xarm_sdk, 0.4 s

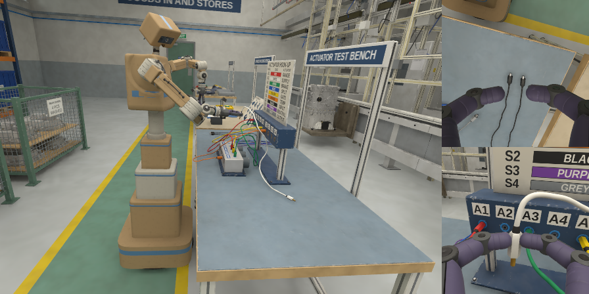R 541 -123 279, 97 21 -8, 21 -98 0, 7, tips 0 -12 129, 0 12 131. L 302 361 240, 0 -1 -100, -29 96 -1, 22, tips 0 19 130, 0 -19 131. Base. Camera 259 -1589 550, 11 94 -32, 99 -9 5
right.set_servo_cartesian([540.6, -123.5, 279.5, 178.7, -85.3, 13.4])
right.set_gripper_position(49)
right.move_thumb(0.0, -12.1, 129.4)
right.move_index(0.0, 11.8, 131.3)
left.set_servo_cartesian([302.3, 360.7, 239.6, -179.7, -0.1, -162.9])
left.set_gripper_position(147)
left.move_thumb(0.0, 19.4, 130.2)
left.move_index(0.0, -18.9, 130.5)
base.move(0.0, 0.0, 0.0)

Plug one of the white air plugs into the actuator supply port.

right.set_servo_cartesian([509.7, -124.9, 229.2, 138.6, -87.6, 53.5])
right.set_gripper_position(0)
right.move_thumb(0.0, -5.9, 125.4)
right.move_index(0.0, 1.8, 126.3)
left.set_servo_cartesian([302.2, 360.5, 239.7, -179.8, -0.1, -162.9])
left.move_thumb(0.0, 19.8, 130.3)
left.move_index(0.0, -19.5, 130.8)
base.move(0.0, 0.1, 0.0)
